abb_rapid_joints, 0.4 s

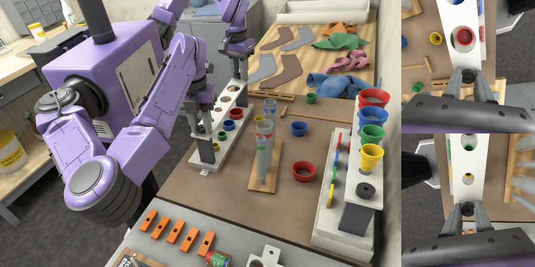R joints 87 42 107 131 -35 -129 -138, 335 -94 150, 0 -1 -100, 100 7 0, 27. L joints 154 50 37 131 -35 -84 145, 375 201 150, 0 0 -100, -90 44 0, 27. Torso joints 718. Base. Camera 579 -599 583, -35 70 -63, 93 32 -16
T_ROB_R: MoveAbsJ [87.1,41.8,107.1,131.0,-34.9,-129.5,-137.6], vmax, fine, tool0;
T_ROB_R: g_MoveTo 26.8;
T_ROB_L: MoveAbsJ [154.2,49.6,36.9,130.6,-35.0,-84.0,145.0], vmax, fine, tool0;
T_ROB_L: g_MoveTo 26.8;
Set_torso [718.3];
Set_base [0.0,0.0,0.0];

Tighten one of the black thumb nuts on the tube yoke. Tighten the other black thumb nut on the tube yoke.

T_ROB_R: MoveAbsJ [99.5,43.7,95.5,130.9,-37.7,-116.4,-87.8], vmax, fine, tool0;
T_ROB_R: g_MoveTo 14.9;
T_ROB_L: MoveAbsJ [143.0,56.7,48.7,130.4,-37.6,-93.8,93.3], vmax, fine, tool0;
T_ROB_L: g_MoveTo 14.9;
Set_torso [719.4];
Set_base [0.1,0.0,0.0];
